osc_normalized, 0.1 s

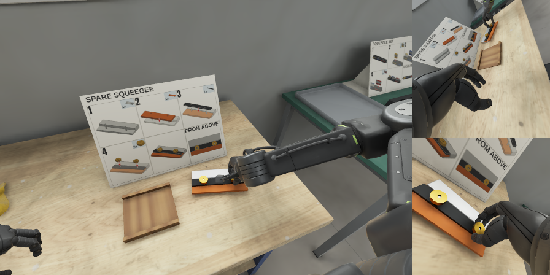R 428 -235 915, 0 0 -100, 96 -29 0, 22, tips 14 22 104, 22 56 105, 6 57 104, -9 36 47, -18 35 42. L 342 270 1011, 0 0 -100, -57 82 0, 34, tips 12 -16 104, 20 -62 105, 5 -62 105, -8 -34 56, -18 -33 50. Base. Head -20 43. Camera 129 -28 1423, 69 -25 -68, -34 -94 0

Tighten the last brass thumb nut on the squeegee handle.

[0.002, 0.004, 0.006, 0.000, 0.000, 0.000, 0.38, 0.006, -0.012, 0.000, 0.002, 0.012, 0.000, 0.002, 0.012, 0.000, 0.000, 0.000, 0.000, 0.000, 0.000, 0.000, 0.000, 0.000, 0.000, 0.000, 0.000, 0.000, 0.17, 0.000, 0.000, 0.000, 0.000, 0.000, 0.000, 0.000, 0.000, 0.000, 0.000, 0.000, 0.000, 0.000, 0.000, 0.000, 0.000, 0.000, 0.000, 0.000, 0.000]
